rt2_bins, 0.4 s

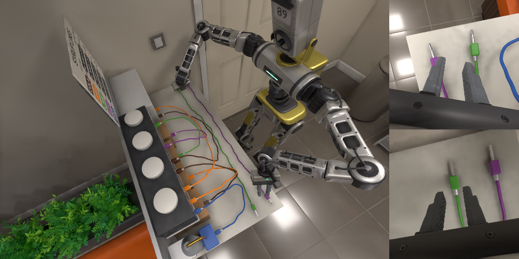R 423 -456 913, -1 -50 -86, -100 1 0, 27. L 390 369 931, 23 45 -86, 89 -45 0, 27. Base. Camera 660 432 1821, -16 -50 -85, -88 47 -12

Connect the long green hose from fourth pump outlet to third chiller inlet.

0 128 128 128 128 128 128 193 146 132 112 128 128 128 193 128 128 128
